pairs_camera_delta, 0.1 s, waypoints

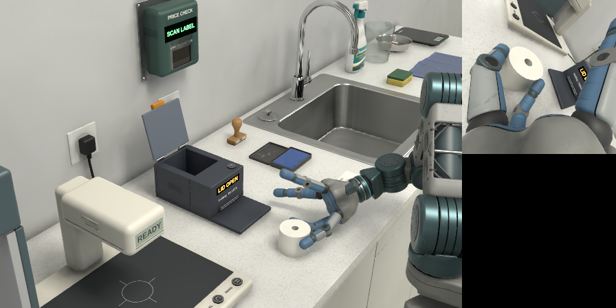R 138 155 1326, -90 42 -12, -31 -42 85, 160, tips 0 -82 160, 129 0 133, 0 126 136, 2 0 149. Camera 819, 1 -87 -49

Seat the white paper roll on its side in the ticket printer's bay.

position x=+0 y=+0 z=+0 rotation rx=-0.2 ry=+0.3 rz=-0.4 thumb thumb_x=+0 thumb_y=+21 thumb_z=+3 index index_x=+0 index_y=+0 index_z=+0 middle middle_x=+0 middle_y=+0 middle_z=+0 ring ring_x=+0 ring_y=+0 ring_z=+0
